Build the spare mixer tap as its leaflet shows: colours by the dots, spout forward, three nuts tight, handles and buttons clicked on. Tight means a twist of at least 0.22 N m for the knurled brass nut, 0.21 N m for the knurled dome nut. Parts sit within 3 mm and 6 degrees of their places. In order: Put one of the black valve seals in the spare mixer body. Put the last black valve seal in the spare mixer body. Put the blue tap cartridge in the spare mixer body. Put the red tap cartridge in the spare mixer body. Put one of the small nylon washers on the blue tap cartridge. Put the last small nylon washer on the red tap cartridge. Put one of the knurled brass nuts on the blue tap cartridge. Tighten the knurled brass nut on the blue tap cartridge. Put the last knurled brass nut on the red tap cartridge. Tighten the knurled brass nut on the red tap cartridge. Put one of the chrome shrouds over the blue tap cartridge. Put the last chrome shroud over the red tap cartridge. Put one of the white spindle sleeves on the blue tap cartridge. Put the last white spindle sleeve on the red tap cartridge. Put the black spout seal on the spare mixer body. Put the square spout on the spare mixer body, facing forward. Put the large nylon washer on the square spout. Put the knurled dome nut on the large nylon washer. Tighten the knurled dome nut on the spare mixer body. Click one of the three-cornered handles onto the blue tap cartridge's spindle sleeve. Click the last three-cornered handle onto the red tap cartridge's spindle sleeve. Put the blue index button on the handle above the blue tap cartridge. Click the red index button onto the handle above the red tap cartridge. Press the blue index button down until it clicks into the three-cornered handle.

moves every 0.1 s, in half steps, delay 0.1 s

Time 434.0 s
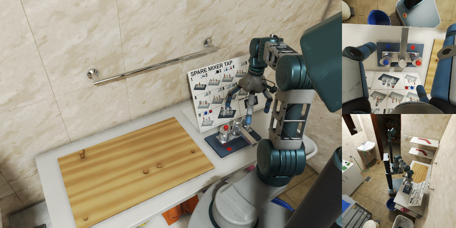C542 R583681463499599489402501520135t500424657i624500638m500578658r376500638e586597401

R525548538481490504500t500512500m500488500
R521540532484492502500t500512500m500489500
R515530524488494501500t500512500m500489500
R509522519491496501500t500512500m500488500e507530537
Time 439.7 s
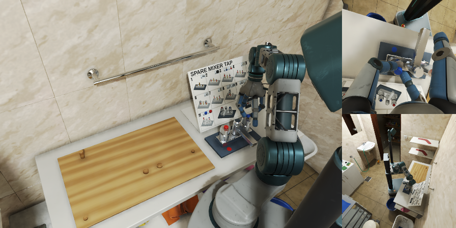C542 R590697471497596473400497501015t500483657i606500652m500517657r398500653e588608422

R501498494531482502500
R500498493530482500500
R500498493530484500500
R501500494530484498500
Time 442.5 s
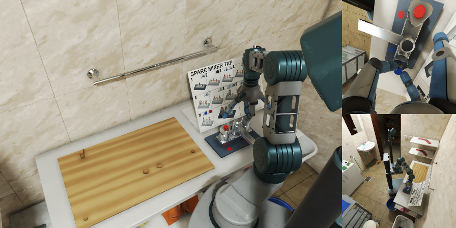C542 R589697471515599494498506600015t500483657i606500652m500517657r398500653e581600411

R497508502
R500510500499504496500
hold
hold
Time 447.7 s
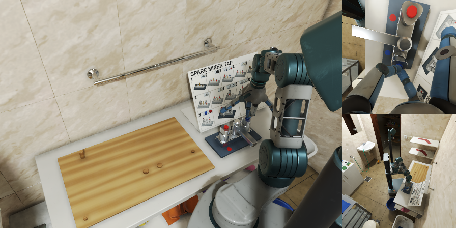C542 R590697471500600500507500600000t500495657i616500645m500508657r385500645e588599407

Rt500508496i493500505m500487493r507500504
Rt500505498i493500504m500492496r506500504
Ri498500501r502500502
Ri502500499r498500499
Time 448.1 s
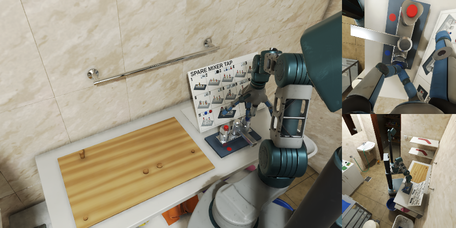C542 R590698471500600500507500600000t500495657i608500651m500509658r392500650e588599407

R500510500t500505497i503500498m500489494
R500514500t500506496i501500499m500488493r499500499
Rt500507496i499500500m500487493r501500501
Rt500504498m500491496r500500501
Ri502500499r498500499
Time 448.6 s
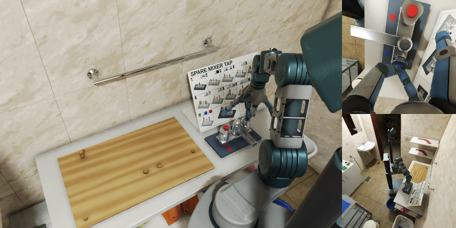C542 R590698471500600500507500600000t500496656i608500650m500510658r391500650e588600407

Ri503500498r497500498
R500514500i503500498r496500497
R500510500t500502499i503500498m500493496r496500497
R500502500t500494500i507500495m500501498r493500495
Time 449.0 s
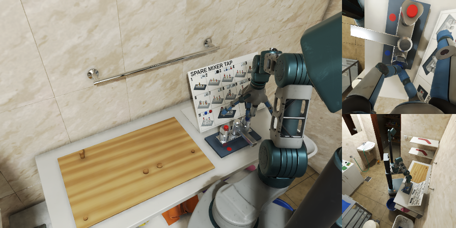C542 R590698471500600500507500600000t500495656i611500648m500510658r388500648e588600407

R500496500t500485501i510500493m500510499r490500492
R499488498t500483501i510500492m500513500r490500492
R499486498i508500494
hold
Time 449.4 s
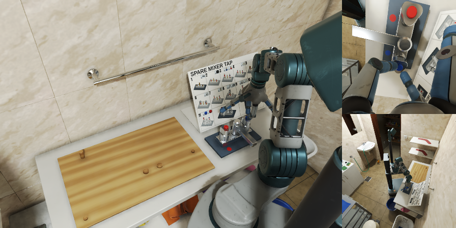C542 R590696471500600500507500600020t500480657i621500641m500519657r378500640e588599406

hold
hold
hold
R498482494t500488500m500512500
R498460487t500476500m500524500
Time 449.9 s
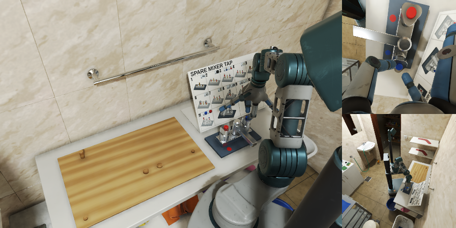C542 R590696471500600500507500600026t500477657i624500638m500523657r376500638e588599406

R497440480t500469500m500533500
R495430476t500464500m500537500
R495430476t500466500m500536500
R496436478
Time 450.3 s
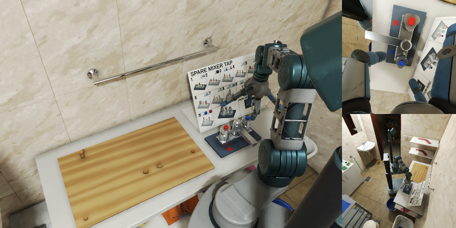C542 R589684467500600500507500600092t500443658i624500638m500555658r376500638e587596398

R497450482m500513499
R496462488
R498480494
hold
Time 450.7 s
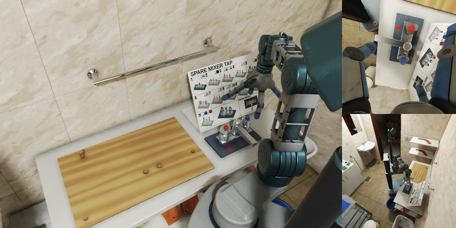C542 R589673463500600500507500600139t500421658i624500638m500579658r376500638e587594392

R500500500
hold
hold
hold
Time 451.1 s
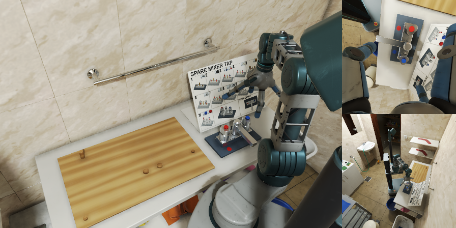C542 R589672463500600500507500600139t500421658i624500638m500579658r376500638e587594392

hold
hold
hold
hold
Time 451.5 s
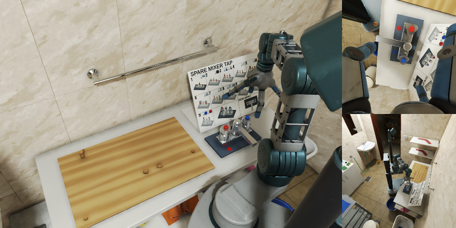C542 R589672463500600500507500600139t500421658i624500638m500579658r376500638e587594392

hold
hold
hold
hold
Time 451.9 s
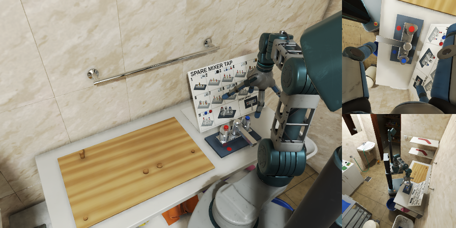C542 R589672463500600500507500600139t500421658i624500638m500579658r376500638e587594392

done
